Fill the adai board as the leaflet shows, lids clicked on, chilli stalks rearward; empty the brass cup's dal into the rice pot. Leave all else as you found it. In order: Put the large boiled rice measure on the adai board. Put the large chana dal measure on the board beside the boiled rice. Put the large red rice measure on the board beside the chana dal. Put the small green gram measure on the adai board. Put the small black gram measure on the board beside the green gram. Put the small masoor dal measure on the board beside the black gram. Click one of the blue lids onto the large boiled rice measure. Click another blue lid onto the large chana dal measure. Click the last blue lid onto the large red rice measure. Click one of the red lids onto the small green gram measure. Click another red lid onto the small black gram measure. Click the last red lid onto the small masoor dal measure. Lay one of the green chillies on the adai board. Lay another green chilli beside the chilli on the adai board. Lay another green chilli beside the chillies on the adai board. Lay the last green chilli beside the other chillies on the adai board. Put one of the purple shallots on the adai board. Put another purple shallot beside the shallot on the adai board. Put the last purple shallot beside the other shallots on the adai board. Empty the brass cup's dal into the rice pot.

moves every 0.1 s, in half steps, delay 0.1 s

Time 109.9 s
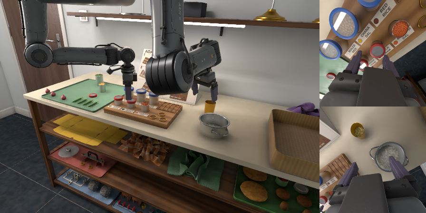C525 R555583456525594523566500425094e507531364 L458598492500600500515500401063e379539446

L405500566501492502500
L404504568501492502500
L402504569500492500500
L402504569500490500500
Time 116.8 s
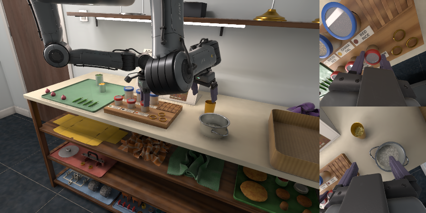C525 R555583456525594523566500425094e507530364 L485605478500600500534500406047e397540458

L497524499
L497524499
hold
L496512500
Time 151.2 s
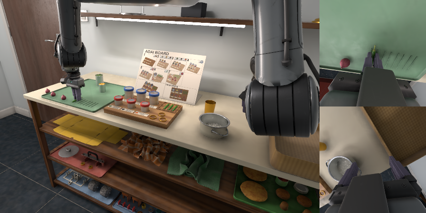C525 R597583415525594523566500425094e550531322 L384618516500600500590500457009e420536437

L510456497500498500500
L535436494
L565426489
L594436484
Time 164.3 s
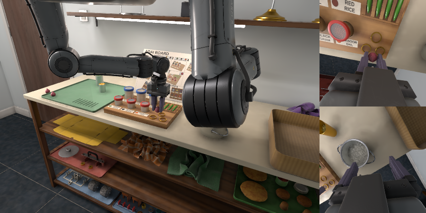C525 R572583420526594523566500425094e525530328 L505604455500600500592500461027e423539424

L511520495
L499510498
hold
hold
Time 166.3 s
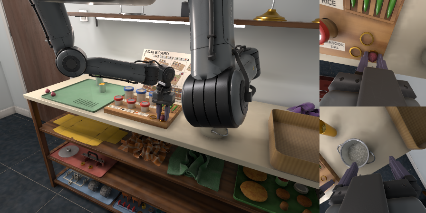C525 R572583420525594523566500425094e525531328 L508611454500600500592500462037e425539422

L500496500
L498478501500498500500
L493460503500498500505
L466452516
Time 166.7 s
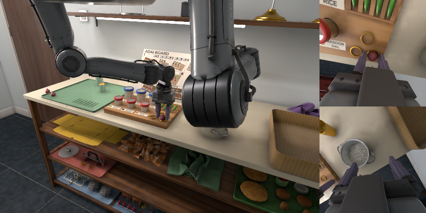C525 R572583420525594523566500425094e525531328 L508608454501600500593499462042e424539423

L434456529
L407472542
L390488548
L385496551
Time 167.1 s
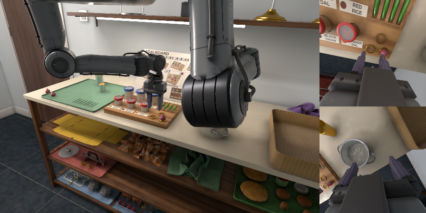C525 R572583420525594523566500425094e525531328 L492600461501600500593499462042e409540421

L385500551
L386500553
L386500553
L386502553
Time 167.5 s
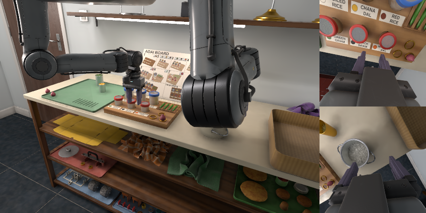C525 R572583420525594523566500425094e525531328 L466600473501600500593499462042e399539411

L387502550
L386500550
L387500552
L387500552
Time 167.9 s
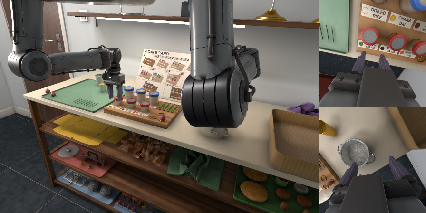C525 R572583420525594523566500425094e525531328 L441600484501600500593499462042e402538402

L386500553
L386500553
L388500554
L388500554
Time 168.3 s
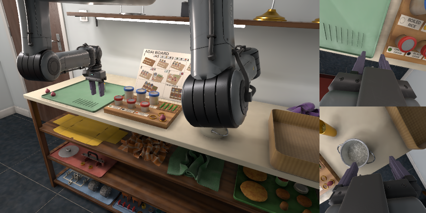C525 R572583420525594523566500425094e525531328 L415600495501600500593499462042e410539406

L388500554
L388500554
L386500555
L386500553
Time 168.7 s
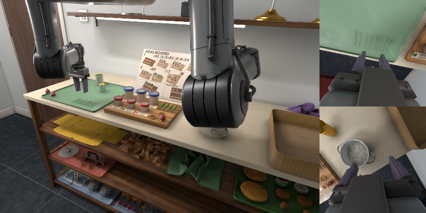C525 R572583420525594523566500425094e525531328 L390600507501600500593499462042e411540421

L386498553
L386498553
L386500553
L387502552
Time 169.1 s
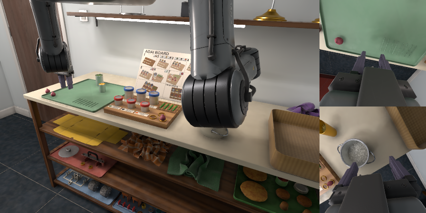C525 R572583420525594523566500425094e525531328 L368600517501600500593499462042e404539434

L393504549
L414516539
L440530527
L472532511
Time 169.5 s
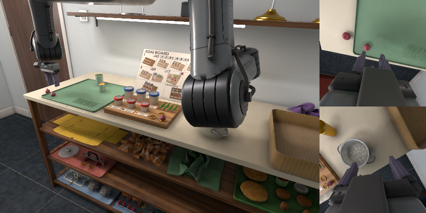C525 R572583420525594523566500425094e525531328 L344603528501600500593499462042e388531453

L493522503
L502512499
hold
hold
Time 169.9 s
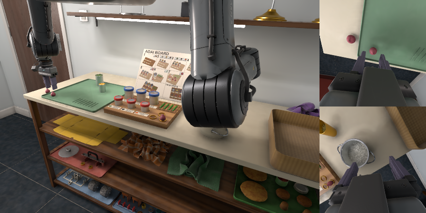C525 R572583420525594523566500425094e525531328 L341607529501600500593499462042e387530454

hold
L503516501500498500500
L502532499
L502540499500498500500
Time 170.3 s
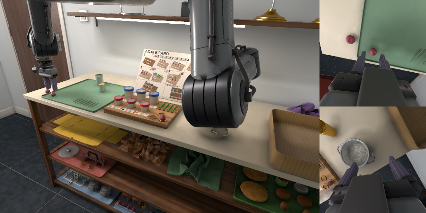C525 R572583420525594523566500425094e525531328 L342610529501600500593499463042e386530455

L500540500501498502482
L500530500
L502518499
L500508500
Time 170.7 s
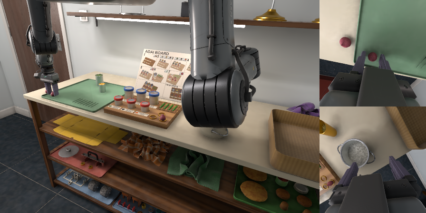C525 R572583420525594523566500425094e525531328 L342617529500600500593500464042e385528456

hold
hold
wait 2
L500500500500502500497
L500500500500500500497
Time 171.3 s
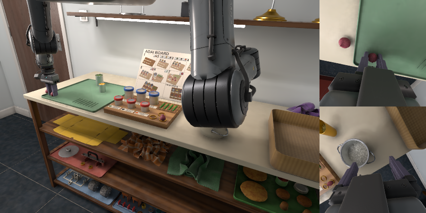C525 R572583420525594523566500425094e525531328 L342617529500600500593500464027e385528456

L500500500500500500497
L500500500500500500497
L500496500500500500497
L502478499
L509458496500498500500
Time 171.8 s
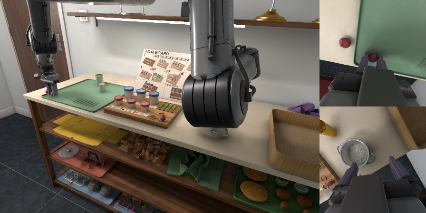C525 R572583420525594523566500425094e525531328 L342615529500600500593500464027e386529455

L534442488
L564434476
L592446465
L609466459
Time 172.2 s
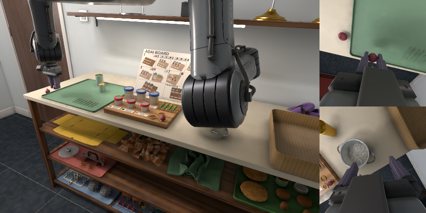C525 R572583420525594523566500425094e525531328 L355602524499600501593501465027e396536444

L615482458
L617490457
L617494457
L616496455
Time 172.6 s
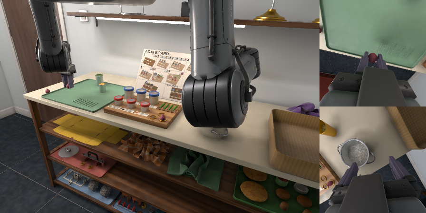C525 R572583420525594523566500425094e525531328 L380599515499600501594501465027e407540428

L617498457499500498500
L617498457
L617498457
L616498455
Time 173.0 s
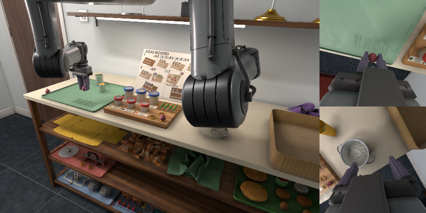C525 R572583420525594523566500425094e525531328 L406598505499600500594501465027e410540414

L614496456
L615496458
L616496460
L615498458
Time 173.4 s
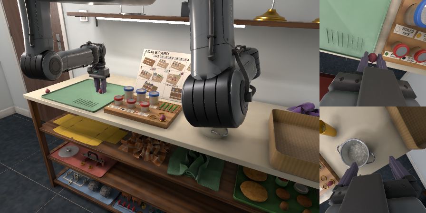C525 R572583420525594523566500425094e525531328 L431597495500600500594501465027e405539408

L615498458
L615496458
L615496458
L616496460
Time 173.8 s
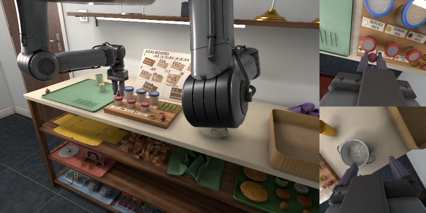C525 R572583420525594523566500425094e525531328 L457597485500600500594501465027e402540413

L616496460
L616496460
L615500458
L615504458
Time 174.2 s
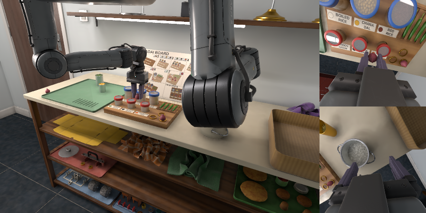C525 R572583420525594523566500425094e525530328 L482596476500600500594501465027e410540423

L613514459
L603526461
L576540473
L545548483
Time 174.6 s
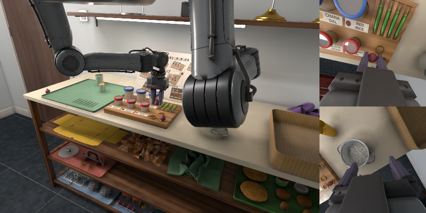C525 R572583420526594523566500425094e525530328 L504602468499600500594501465027e424539427

L519540493
L505526497
hold
L498504501
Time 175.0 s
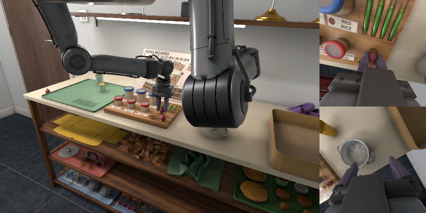C525 R572583420525594523566500425094e525530328 L507608467500600500594500465027e428538427

hold
hold
L500506500
L500514500500498500500
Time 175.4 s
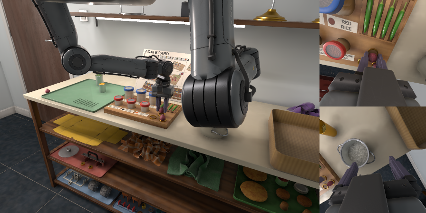C525 R572583420525594523566500425094e525531328 L507609467500600500594500465027e428538427

L501514502
L501512502
L500510500
hold
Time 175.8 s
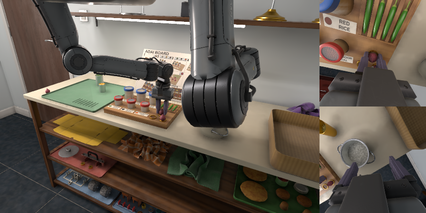C525 R572583420525594523566500425094e525531328 L507611467500600500594500466027e428538426

L500502500
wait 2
L498500501500500500510
L498500501500500500509
hold
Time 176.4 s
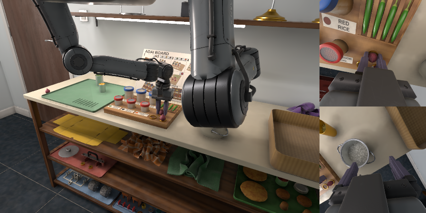C525 R572583420525594523566500425094e525531328 L507612467500600500594500465027e428538426

hold
hold
hold
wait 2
L500496500
